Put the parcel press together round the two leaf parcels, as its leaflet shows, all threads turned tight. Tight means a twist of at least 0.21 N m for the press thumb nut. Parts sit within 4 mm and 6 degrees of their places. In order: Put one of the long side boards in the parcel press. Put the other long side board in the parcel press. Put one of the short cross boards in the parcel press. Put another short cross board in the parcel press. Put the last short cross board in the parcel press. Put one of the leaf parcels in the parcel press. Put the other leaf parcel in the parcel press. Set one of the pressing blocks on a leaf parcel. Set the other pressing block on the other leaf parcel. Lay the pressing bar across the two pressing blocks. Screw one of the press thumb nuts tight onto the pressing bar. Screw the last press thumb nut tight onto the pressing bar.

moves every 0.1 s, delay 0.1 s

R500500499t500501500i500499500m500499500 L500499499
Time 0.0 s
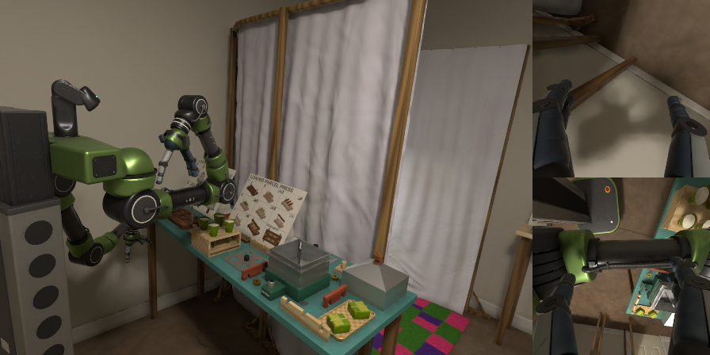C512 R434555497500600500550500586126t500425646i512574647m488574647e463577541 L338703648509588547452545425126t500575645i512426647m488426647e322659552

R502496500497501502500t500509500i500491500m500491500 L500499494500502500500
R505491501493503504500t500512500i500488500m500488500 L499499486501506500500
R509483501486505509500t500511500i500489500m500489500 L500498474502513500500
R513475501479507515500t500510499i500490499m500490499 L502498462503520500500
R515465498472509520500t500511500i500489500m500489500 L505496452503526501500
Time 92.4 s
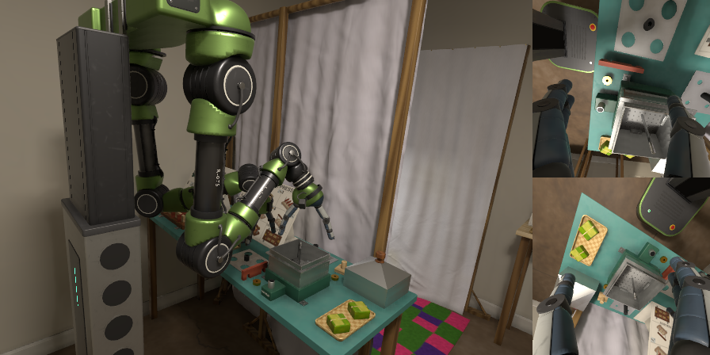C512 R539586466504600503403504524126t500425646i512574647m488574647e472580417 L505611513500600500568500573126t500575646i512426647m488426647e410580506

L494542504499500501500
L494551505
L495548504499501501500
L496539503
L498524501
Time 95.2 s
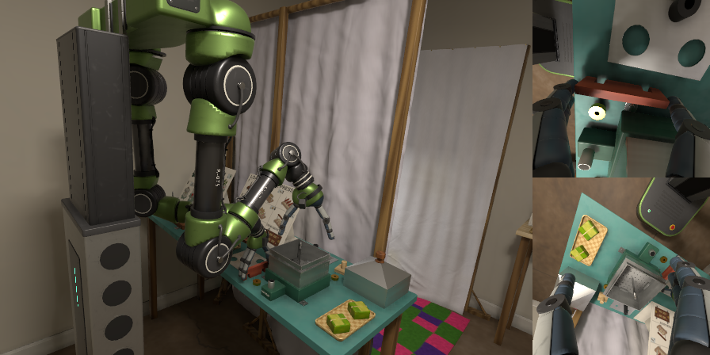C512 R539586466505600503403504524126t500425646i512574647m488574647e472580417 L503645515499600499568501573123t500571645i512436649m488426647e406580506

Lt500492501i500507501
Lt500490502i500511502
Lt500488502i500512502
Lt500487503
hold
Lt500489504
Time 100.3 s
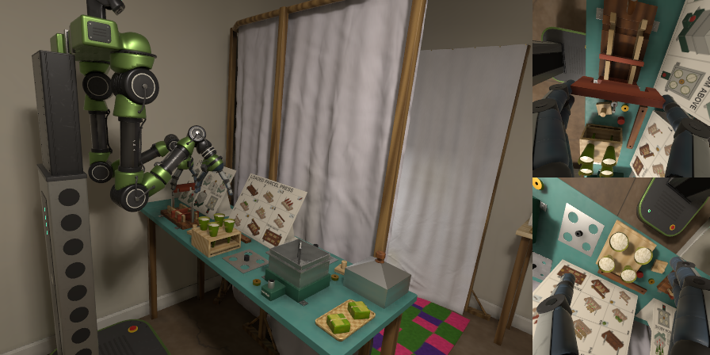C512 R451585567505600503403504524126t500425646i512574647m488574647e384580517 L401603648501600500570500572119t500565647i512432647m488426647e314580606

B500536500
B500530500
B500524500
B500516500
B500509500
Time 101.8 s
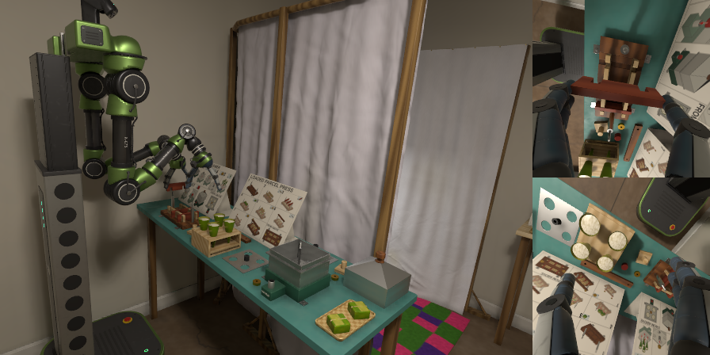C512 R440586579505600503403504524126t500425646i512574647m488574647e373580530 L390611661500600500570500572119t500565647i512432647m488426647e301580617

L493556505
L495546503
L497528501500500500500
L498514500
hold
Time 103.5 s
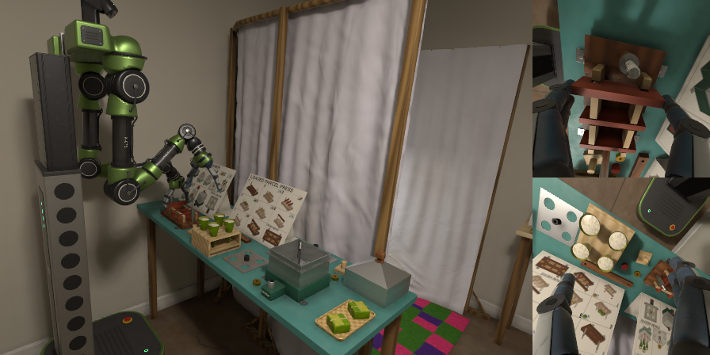C512 R440586579505600503403504524126t500425646i512574647m488574647e373580530 L389636662500600501569499572119t500565647i512432647m488426647e297580615

L499511500
L499510500
L500508500
L500506499
L499504499
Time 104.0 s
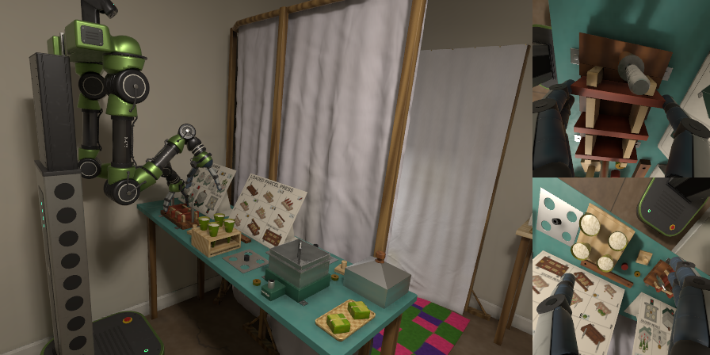C512 R440586579505600503403504524126t500425646i512574647m488574647e373580530 L389640662500600501569499572119t500565647i512432647m488426647e297580615

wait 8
Lt500501499i500508502
L499500499t500499500i500500501
L499499499t500501500i500498500
Lt500501501i500497500
L499498500t500503501i500497500
L499496500
L500485500t500504500
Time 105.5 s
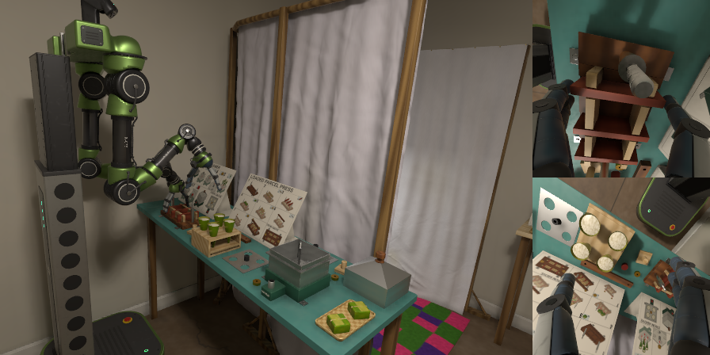C512 R440586579505600503403504524126t500425646i512574647m488574647e373580530 L389640662500600501569499572125t500569647i512428647m488426647e297580615

L501473499500498500500t500505499
L507463499500492499500i500499500
L515457499500485498500t500503499
L526453499500474497500
L535451499500466496500
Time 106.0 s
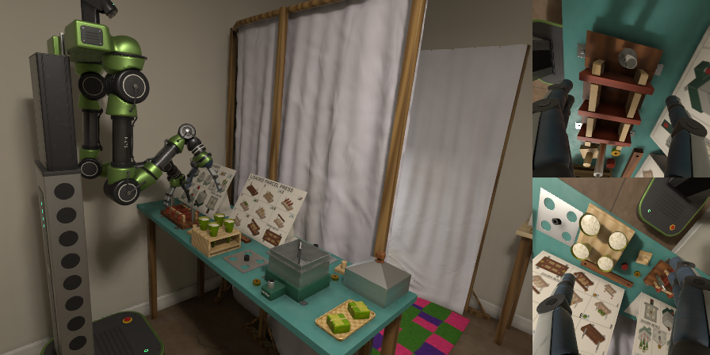C512 R440586579505600503403504524126t500425646i512574647m488574647e373580530 L392628662502600501562498579126t500574646i512426647m488426647e301580617

L541452499500459495500t500501500
L544454498500456495500
L542458498499457495500
L539463498499461495500
L531470498499469496500
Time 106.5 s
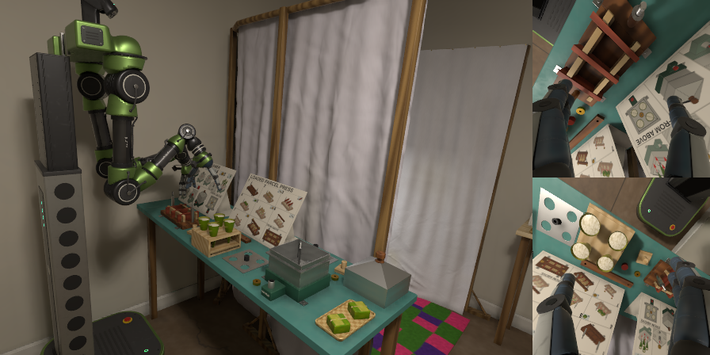C512 R440586579505600503403504524126t500425646i512574647m488574647e373580530 L408610661507600503510497599126t500575646i512426647m488426647e324579623

L523477499499477497500
L513486499499486498500
L506493500
hold
L500498500500499500500
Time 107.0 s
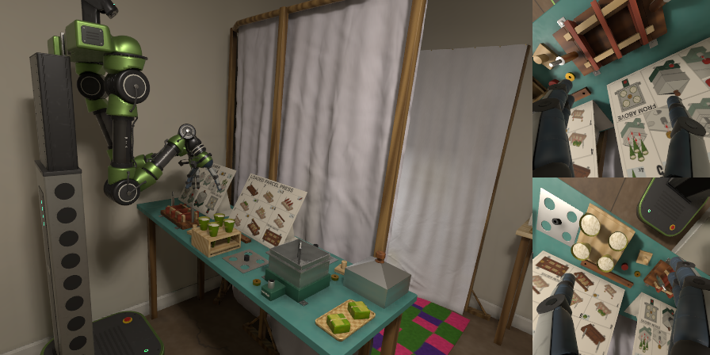C512 R440586579505600503403504524126t500425646i512574647m488574647e373580530 L416603661510599504484498599126t500575646i512426647m488426647e334576625

L499499500
hold
B500499500
B500496500
B500492500
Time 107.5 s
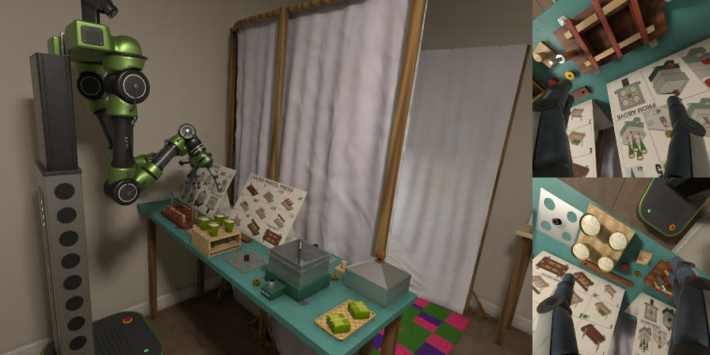C512 R441586579505600503403504524126t500425646i512574647m488574647e374580529 L417603661510599504483498599126t500575646i512426647m488426647e334576624

B500488500
B500483500
B500479500
B500475500
B500471500
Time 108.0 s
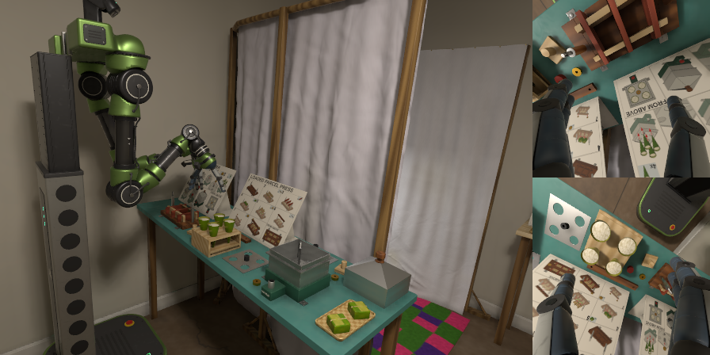C512 R447586571505600503403504525126t500425646i512574647m488574647e380580522 L423603653510599504483498599126t500575646i512426647m488426647e341576617

B500468500
B500464500
B500460500
B500457500
B500454500
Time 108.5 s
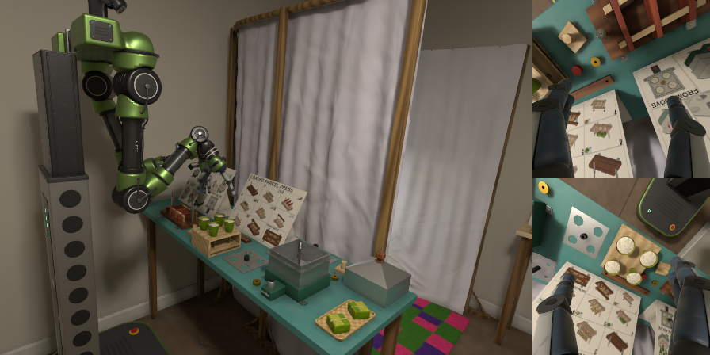C512 R461586556505600503403504525126t500425646i512574647m488574647e394580506 L436603637510599504483498599126t500575646i512426647m488426647e354576601

B500450500
B500447500
B500445500
B500443499
B500440499
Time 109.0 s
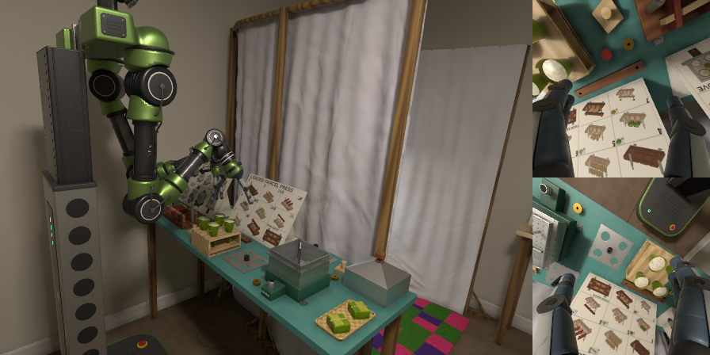C512 R480586533505600503403504525126t500425646i512574647m488574647e413580484 L456603615510599504483498599126t500575646i512426647m488426647e374576579

B500438500
B500436500
B500434500
B500433500
B500432500
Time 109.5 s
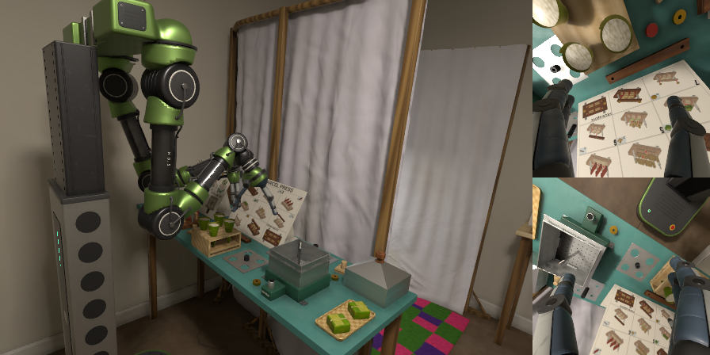C512 R504586506505600503403504525126t500425646i512574647m488574647e436580457 L480603588510599504483498599126t500575646i512426647m488426647e397576552

B500431500
B500430500
B499430500
B499430500
B500430500
